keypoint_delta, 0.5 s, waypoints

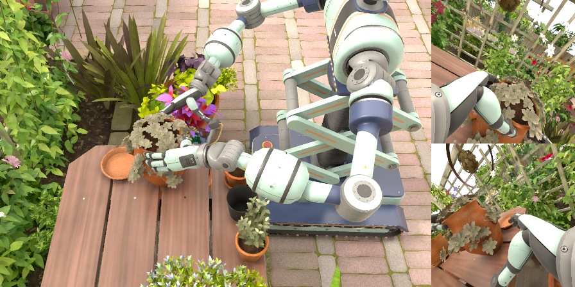R -100 1066 891, 12 37 -92, -99 1 -12, 96, tips 15 -36 107, 22 130 107, 4 130 108, -12 131 105. L -134 953 730, -40 51 76, 87 -6 50, 96, tips 13 5 124, 20 -111 120, 3 -110 123, -12 -109 120. Camera 1738, 0 79 61, 100 0 0

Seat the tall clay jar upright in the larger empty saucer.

R495505468503495502503497498t500500500i500500501m500500500r500500499 L500501499491500495510500505t499476502i502512504m502510502r497506502
